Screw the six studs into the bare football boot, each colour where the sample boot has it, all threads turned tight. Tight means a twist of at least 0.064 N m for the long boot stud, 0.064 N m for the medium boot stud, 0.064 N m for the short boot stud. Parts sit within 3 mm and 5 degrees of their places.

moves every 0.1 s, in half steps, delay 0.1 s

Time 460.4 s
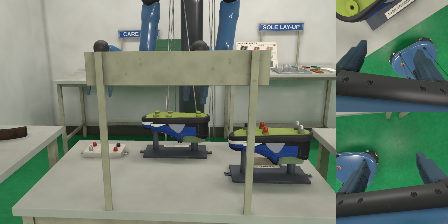C515 R413580647491599490400491498094e468547711 L527580605489598484433504574094e570543682

hold
L502492498498498500500
L506482497496494501500
L513464492492488501500
L520444487488484502500
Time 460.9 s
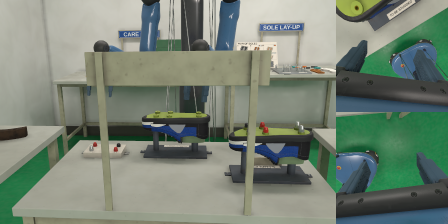C515 R413580647491599490400491498094e468547711 L528577605489598482431506572094e570543683

L536432481486482502500
L555428472486482502500
L574440462488482500500
L587462454488482500500
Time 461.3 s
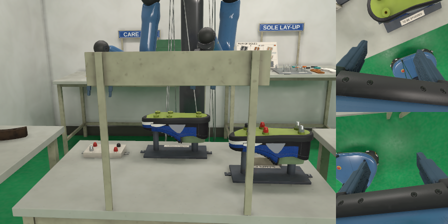C515 R413580647491599490400491498094e468547711 L538563599491595471422511561094e572543682

L596480449486482502500
L600488450486482502500
L600490450486482500500
L598492450486482500500
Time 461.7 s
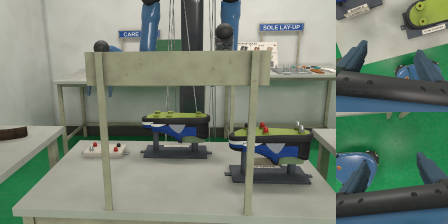C515 R413580647491599490400491498094e468547711 L559558588495592461414516548094e577543680

L598492450486482500500
L600492450486480500500
L600492450486480502500
L600492450486482502500
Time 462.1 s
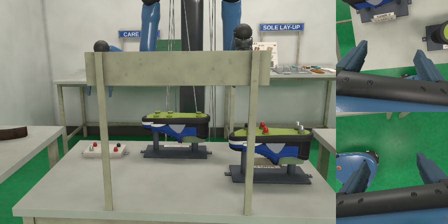C515 R413580647491599490400491498094e468547711 L581556577500587451408519533094e582543677

L600492450486482500500
L599492452486482500500
L591490455486482500500
L580492461486480502500
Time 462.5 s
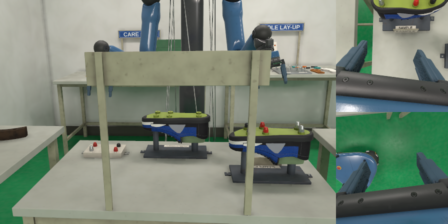C515 R413580647491599490400491498094e468547711 L603555566507582443404521519094e588541673

L559494472488484502500
L536496483490488499500
L519496489494492499500
hold
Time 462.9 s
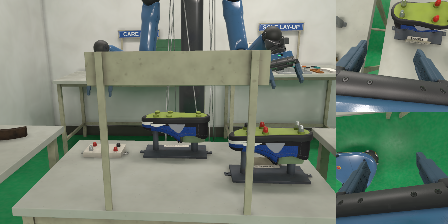C515 R413580647491599490400491498094e468547711 L615554561513577437402521506094e591539670

hold
hold
hold
hold
B504498500
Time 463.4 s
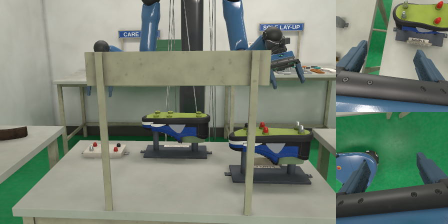C515 R413580647491599490400491498094e468547711 L615554561513577437402521505094e592539670

B511494500
B519491500
B525488501
B529486501
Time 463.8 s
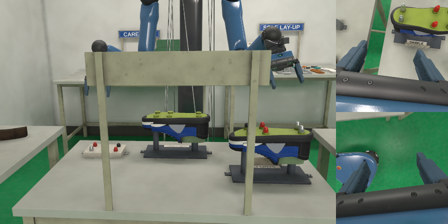C515 R410580643491599489400491498094e466547707 L612553556513576437402521505094e589539666

B532484501
B533484500
B532484500
B528486501
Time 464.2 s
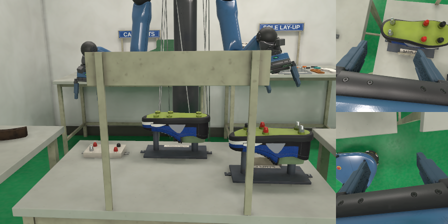C515 R401580628491599490400491498094e457547693 L603554542513577437402521505094e581539653

B524488501
B519491500
B512494500
hold
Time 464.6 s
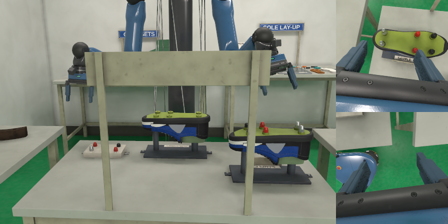C515 R395580618491599490400491498094e450547683 L597554532514577437402521505094e574539643

hold
hold
hold
hold
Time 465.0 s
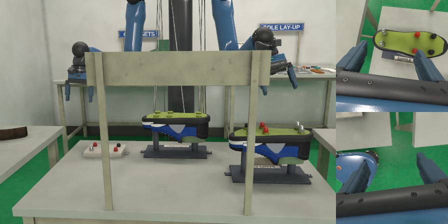C515 R395580619491599489400491498094e450547682 L597553533514577437402521505094e573539642

hold
R503504494502480502460 B500500500
R509506491504458503460
R518510485509434505460
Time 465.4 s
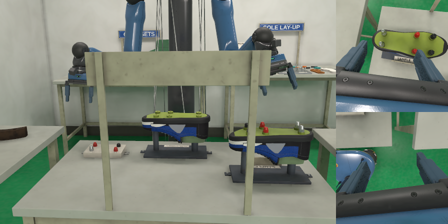C515 R396581618492599490401490487094e450547682 L597554532514577437402521505094e573539642

R527512476511414505500
R538520465511402505460
R544528456509396505460
R551534447509394505467
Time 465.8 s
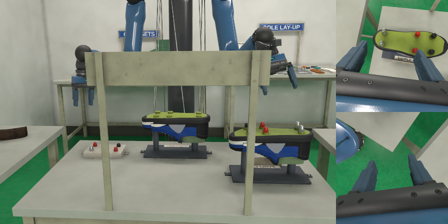C515 R403585612494600493431490428056e450546680 L597553533514577437402521505094e574539642

R559538442509392505500
R560540439508392503500
R560540439508392503500
R561542441508394501500
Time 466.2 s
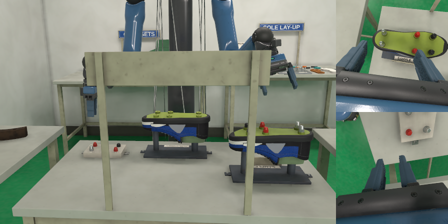C515 R415593599496600495506496400030e450546675 L597554533514577437402521505094e573539642

R559544442506394499500
R552542449504398499500
R543540458504402499500
R530538470504404499500
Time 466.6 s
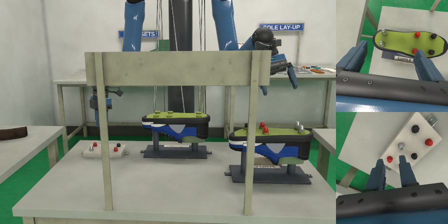C515 R427603587498600498575500434030e451544666 L597554533514577437402521505094e574539642

R520534481504410497500
R509524493504430497500
R504516499502452498500
R500508500500474500500
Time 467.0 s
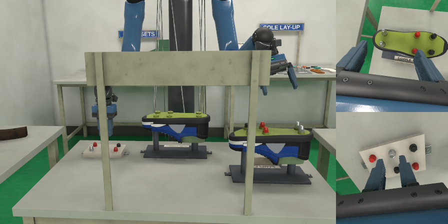C515 R431610583500600500599500488030e450542660 L597554533514577437402521505094e574539642

R500502500500492500500
hold
hold
R500504500500502500500
R500510500
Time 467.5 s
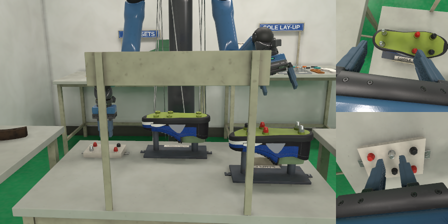C515 R431610583500600500600500495030e450541660 L597554533514577437402521505094e574539642

R500520502500504500500
R500530502
R500536500500502500500
R500534500498502500500
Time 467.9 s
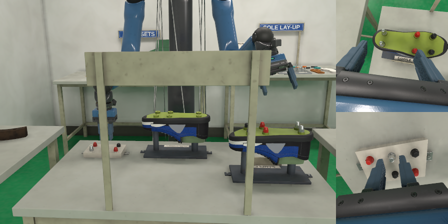C515 R431615583500600501600500493030e450541659 L597554533514577437402521505094e574539642

R502524500498502500500
R500514500500502500500
R500506500
hold
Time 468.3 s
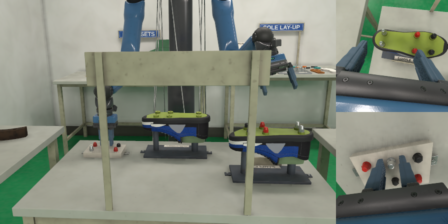C515 R431621583500600500600500491030e450541658 L597554533514577437402521505094e574539642

hold
R500500500500500500479
hold
hold
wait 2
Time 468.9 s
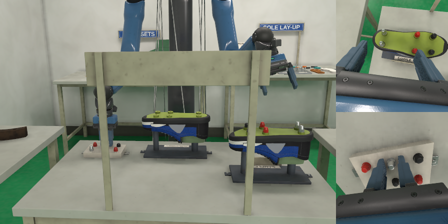C515 R431621583500600500600500491019e450541658 L597554533514577437402521505094e574539642

hold
R500498502
R500490502500500500494
R502478500500496500500
R506458499500482500500
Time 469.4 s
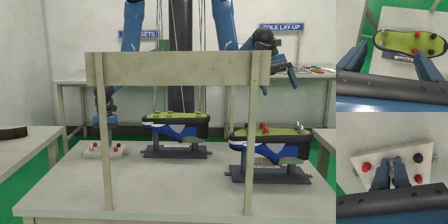C515 R431620583500600500600500491014e450541658 L597554533514577437402521505094e574539642

R514440500500466500500
R532424500500442500500
R548412500500422500500
R560406498502414500500
